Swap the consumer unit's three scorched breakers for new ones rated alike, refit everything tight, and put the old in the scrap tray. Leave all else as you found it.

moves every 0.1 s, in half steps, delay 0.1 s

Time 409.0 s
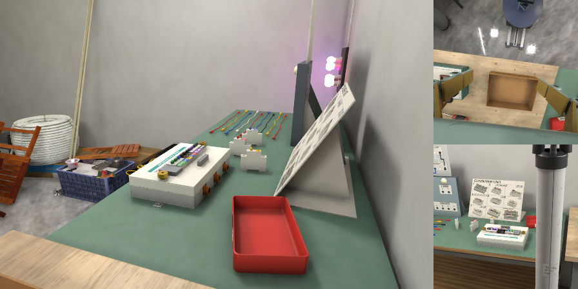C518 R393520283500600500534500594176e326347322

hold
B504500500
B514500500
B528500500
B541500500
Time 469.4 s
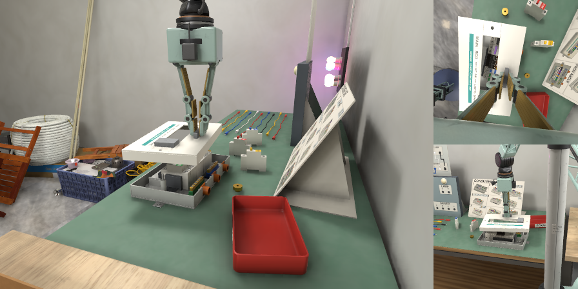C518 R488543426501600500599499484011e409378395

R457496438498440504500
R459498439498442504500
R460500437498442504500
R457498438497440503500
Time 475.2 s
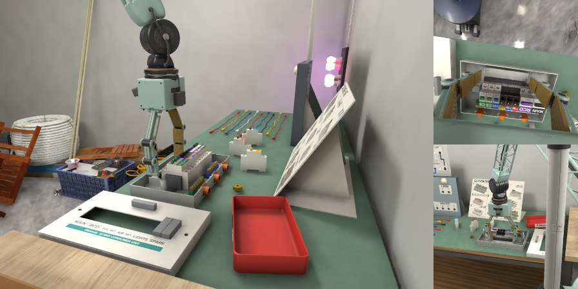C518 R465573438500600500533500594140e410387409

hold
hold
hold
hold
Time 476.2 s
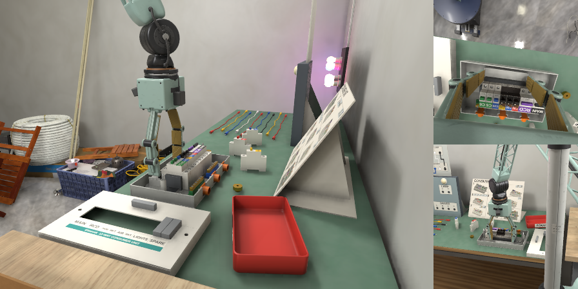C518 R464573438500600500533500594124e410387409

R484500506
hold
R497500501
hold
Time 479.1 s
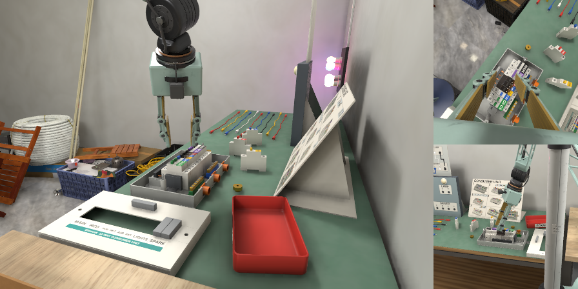C518 R475555441497590543600500506058e414381385

R518502499515538496500
R515502500512534497500
R511508500510526498500
R509510500508518497500
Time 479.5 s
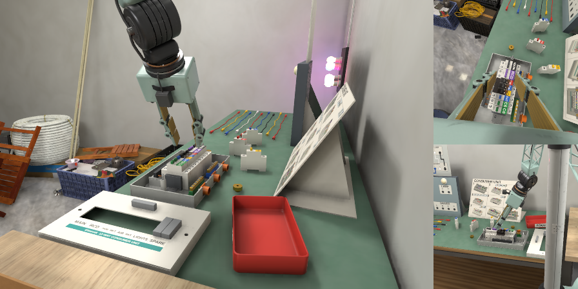C518 R480556441513585552597500475058e415380382

R505508498505510498500
R501504498
R500502500500502500500
hold
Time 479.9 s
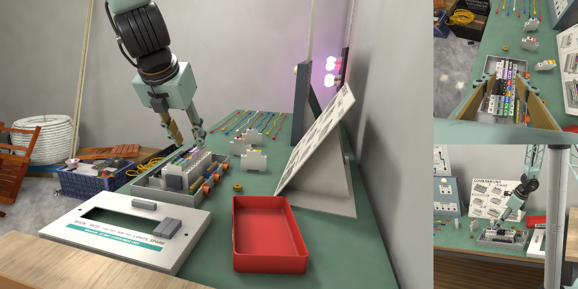C518 R481557440519582554594500467058e416381382

hold
R500502500
R500510500
R500518500
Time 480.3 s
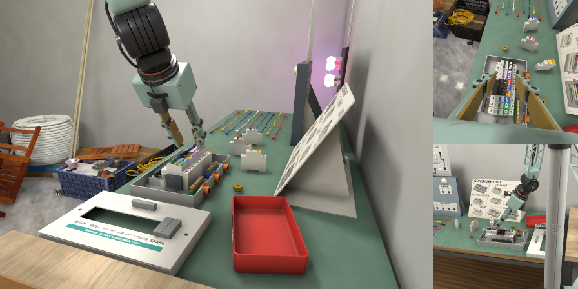C518 R481557441519582553594500466058e416381382

R500522500
R500520500
R500512500
hold
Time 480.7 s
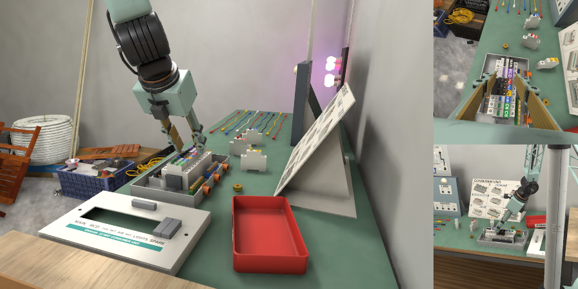C518 R481562441519582553594500466058e418384383

hold
R500500500500500500460
R500502500500500500460
R500500500500500500460
R500500500
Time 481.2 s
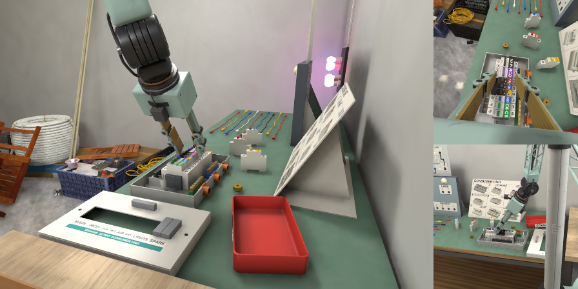C518 R481562441519582553594500466054e418385383

R500500500500500500460
R500500500500500500490
R500500500500500500490
R500500500500500500490
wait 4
R500492500
R500484500
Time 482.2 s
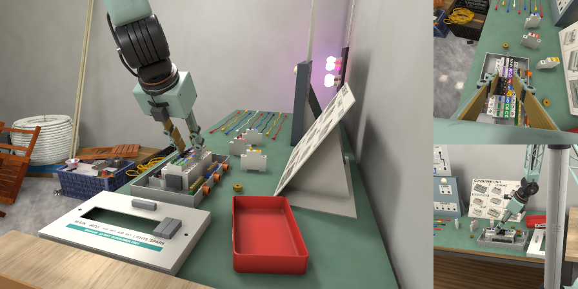C518 R481562441519582553594500466044e418385383

R500470500
R500462500
R500444500
R501424498
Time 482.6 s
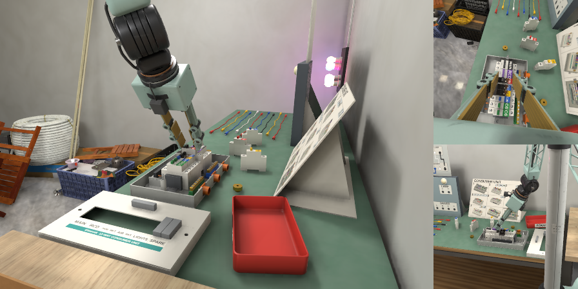C518 R481557441519582553594500466044e415381382

R503414493
R511422485500498500500
R527448462500494500500
R545476437502490501500
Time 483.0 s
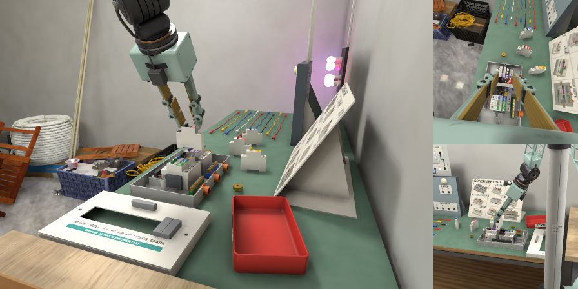C518 R482540439519583553594499467044e405369378

R557494424502488501500
R559500419502488501500
R559502419501490498500
R561502420501490498500
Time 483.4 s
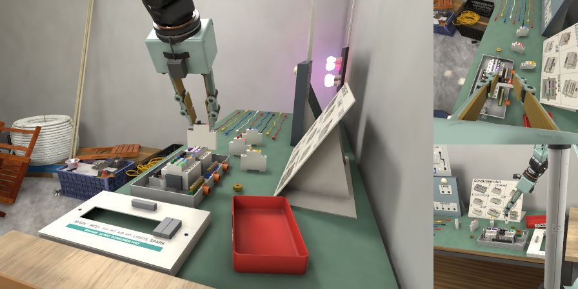C518 R493536423513583555597501475044e411373366

R558502421499490497500
R558502421499492497500
R558502421499492497500
R559500419501490498500
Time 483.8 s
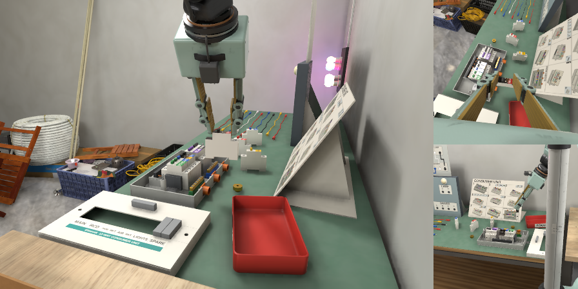C518 R506537405509583556599501484044e419380355

R558502421501490498500
R558504421499490497500
R554508425499490497500
R547516436501492498500
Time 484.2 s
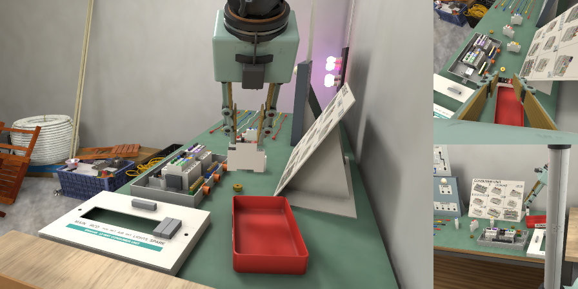C518 R519537387504583556600501492044e427390343

R531524459
R513526484500500496500
R503516499
hold
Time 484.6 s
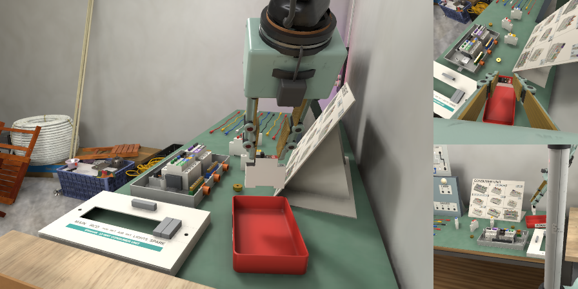C518 R526542378501582557600501497044e433399337

hold
hold
R500514500
R500530500
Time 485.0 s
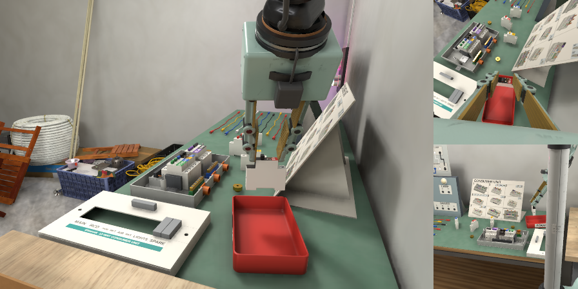C518 R526542378503583556600499496044e432398338

R500556500
R500574500
R500572500
R500554500
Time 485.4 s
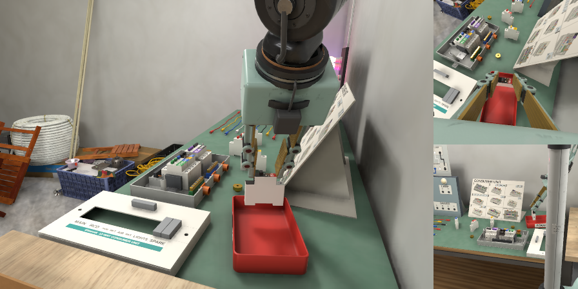C518 R526554378502582557600500497044e437405337

R498532499
R500520500
R500510500
hold
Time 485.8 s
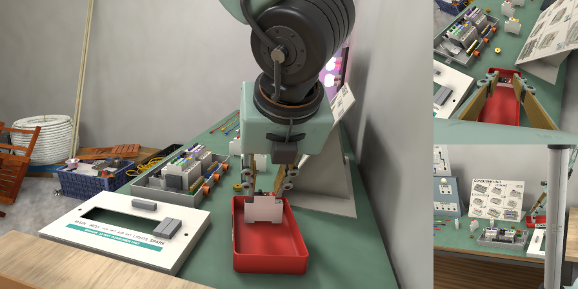C518 R526562378502582557600500496044e439411337

hold
R500500500500500500516
hold
hold
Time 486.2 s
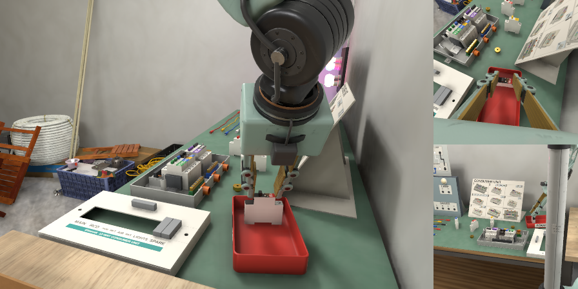C518 R526563378502583556600500496044e439411337

hold
hold
hold
R500494500
R500480500
